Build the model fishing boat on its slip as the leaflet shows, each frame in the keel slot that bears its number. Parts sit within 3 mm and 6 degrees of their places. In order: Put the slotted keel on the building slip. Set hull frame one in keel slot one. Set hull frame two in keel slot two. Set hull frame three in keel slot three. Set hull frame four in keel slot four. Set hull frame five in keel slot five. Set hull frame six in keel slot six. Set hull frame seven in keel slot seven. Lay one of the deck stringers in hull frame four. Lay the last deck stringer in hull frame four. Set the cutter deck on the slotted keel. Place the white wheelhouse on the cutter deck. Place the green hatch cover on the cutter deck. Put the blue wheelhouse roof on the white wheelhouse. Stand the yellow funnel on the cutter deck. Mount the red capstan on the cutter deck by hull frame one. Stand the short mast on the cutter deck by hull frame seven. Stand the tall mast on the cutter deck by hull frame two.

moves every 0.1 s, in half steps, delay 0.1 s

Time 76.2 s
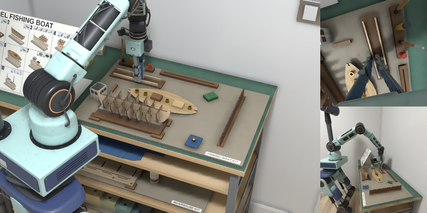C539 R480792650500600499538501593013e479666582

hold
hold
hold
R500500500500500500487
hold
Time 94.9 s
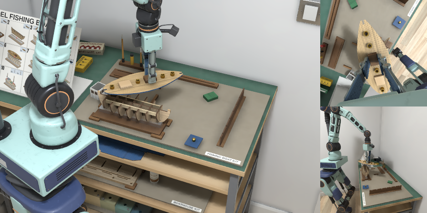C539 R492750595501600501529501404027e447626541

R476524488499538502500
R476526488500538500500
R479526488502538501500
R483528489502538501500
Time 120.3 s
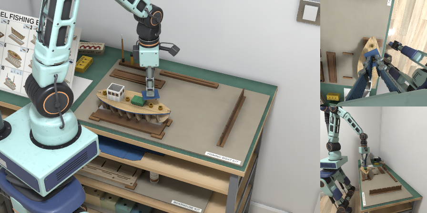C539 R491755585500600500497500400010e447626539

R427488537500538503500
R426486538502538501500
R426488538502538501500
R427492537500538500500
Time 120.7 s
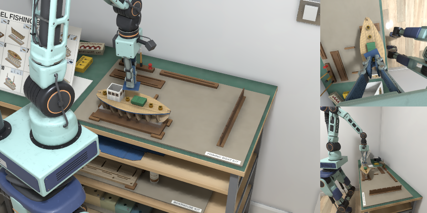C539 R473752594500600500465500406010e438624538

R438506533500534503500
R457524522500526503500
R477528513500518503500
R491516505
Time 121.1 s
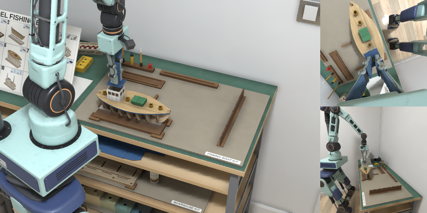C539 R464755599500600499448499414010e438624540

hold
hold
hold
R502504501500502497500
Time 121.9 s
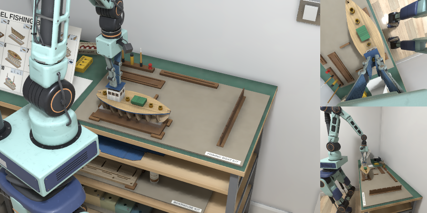C539 R463758599500600499446500416010e439625542

R500512500
R500508500
hold
hold
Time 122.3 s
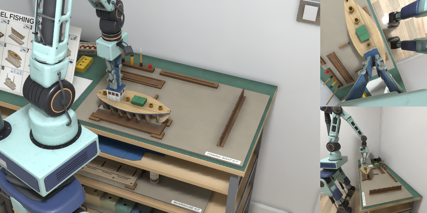C539 R463760599500600500446500416010e440625544

R500500500498500499515
hold
hold
hold
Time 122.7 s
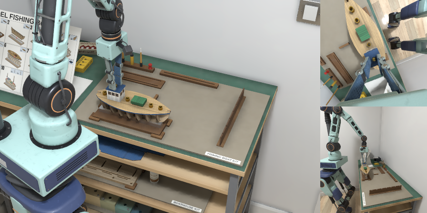C539 R463760599501600499446500416026e440625544

R500494500
R500478500
R503466518
R506464551500496500500
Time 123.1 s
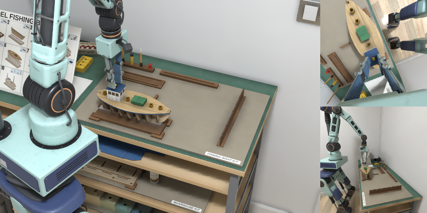C539 R463757599501600499446500416026e439625543

R509480582499494502500
R513502600499494502500
R512518607502494501500
R514524608503494500500e549542577
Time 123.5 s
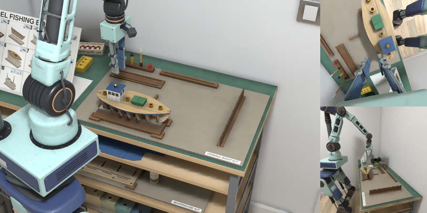C539 R465754617500600498449499414026e444628551

R514524608503492500500
R514524608503492500500
R512524610503494500500
R514524608503494500500
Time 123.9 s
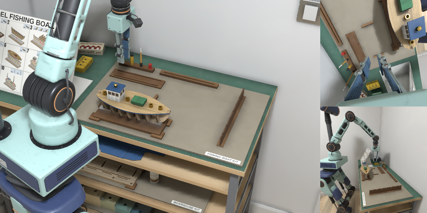C539 R468760641500600499454499411026e453638568

R515524606503494500500
R514524608503494500500
R513528602503494500500
R512536597504492498500
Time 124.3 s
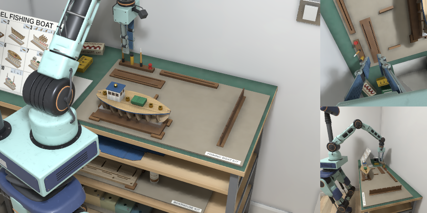C539 R471765664499600499458498409026e457653585

R510546574
R505550545503496500500
R505538519
R502518507
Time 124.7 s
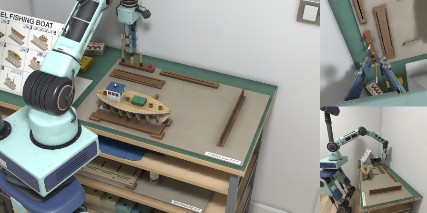C539 R472775677499600499461499408026e458669597

hold
hold
hold
R501520498
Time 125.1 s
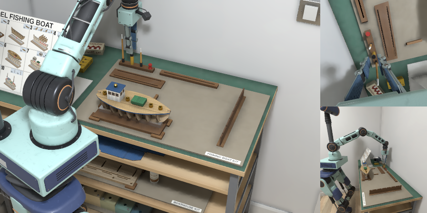C539 R472776678500600500462500408026e458671598

R501538498e512520507
R500544500
R502532501500498500500
R500518500
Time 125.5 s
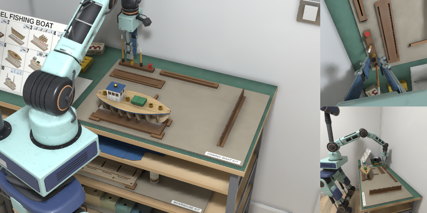C539 R473784678500600500462500407026e460675600

R500506500500500500500
hold
hold
R500500500500500500474
hold
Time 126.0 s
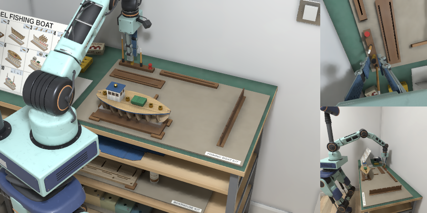C539 R473784678500600500462500407026e460675600

hold
hold
hold
hold
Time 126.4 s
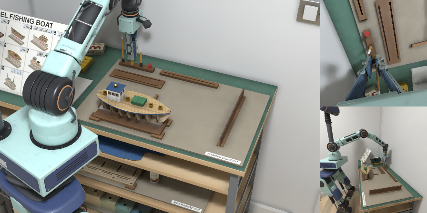C539 R473784678500600500462500407013e460675600

R500490500
R500472500
R499448492
R500426477
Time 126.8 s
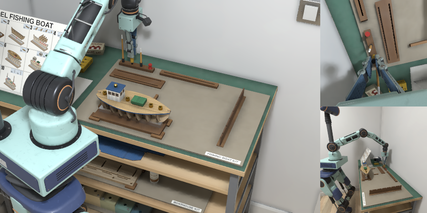C539 R473780678500600500462500407012e460674599

R501420457
R500428436
R500442420
R501452412
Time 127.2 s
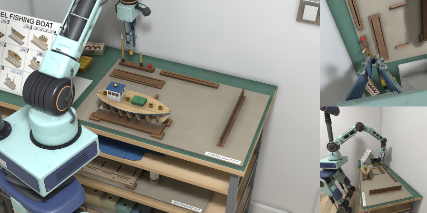C539 R473763665500600501462501407012e458655586

R501462406
R499468405
R501470403
R501472403
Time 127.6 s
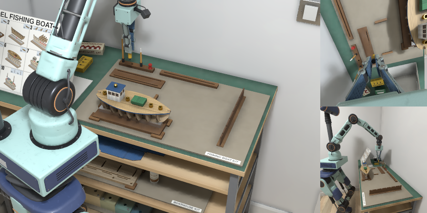C539 R473756647500600501462501407012e456643574

R500472400
R499472402
R501472403
R500474400
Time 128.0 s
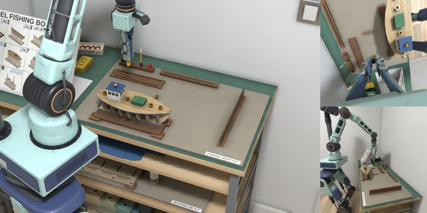C539 R473750626500600501462501407012e451632557

R501480399
R501490399
R500510408
R500536423
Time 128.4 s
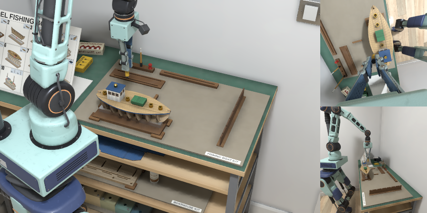C539 R473747602500600501462501408012e439624539

R502550446498500499500
R503552474
R501538493
R500518500
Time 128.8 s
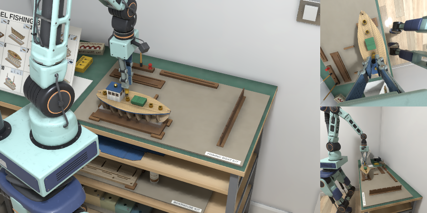C539 R473757594500600500462500408012e440625540

hold
hold
hold
R502504501
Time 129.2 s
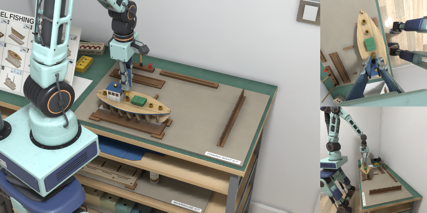C539 R473758594500600500462500408012e442625541

R503508502
R503512502
R502516501
R498516499
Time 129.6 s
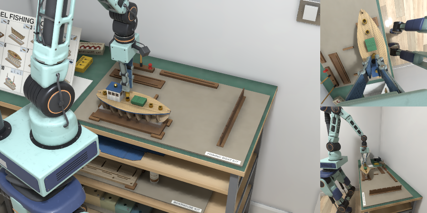C539 R474760595500600500462500408012e444626543

R498514499
hold
hold
hold
R500502500499500502513
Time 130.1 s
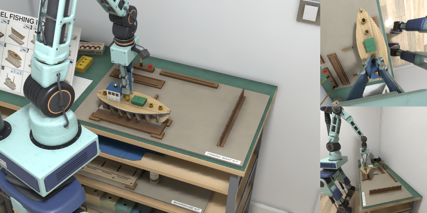C539 R474762595500600500462500408012e444626543

hold
hold
hold
R500496500
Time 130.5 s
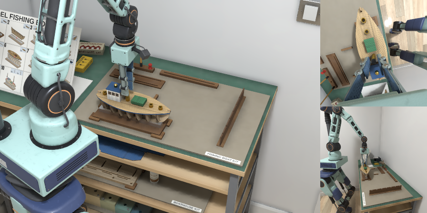C539 R474762595500600500462500408026e445626544

R500476500
R501456506
R507454533
R516468564
